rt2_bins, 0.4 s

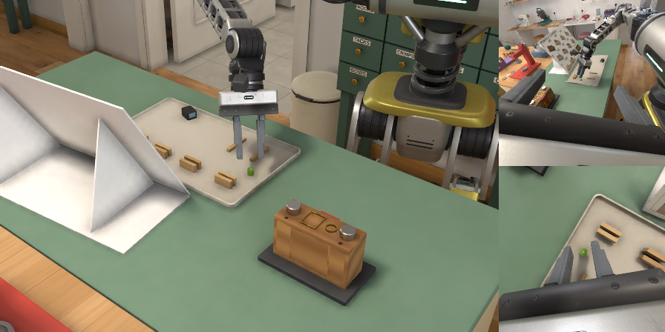R 357 -303 57, 44 21 -88, 43 -90 0, 30. L 268 106 363, 9 -96 -26, -92 1 -38, 110. Base. Camera 1322 32 734, -78 -27 -57, -33 94 0

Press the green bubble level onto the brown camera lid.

0 128 128 110 129 129 128 185 128 128 128 128 128 128 0 128 128 128
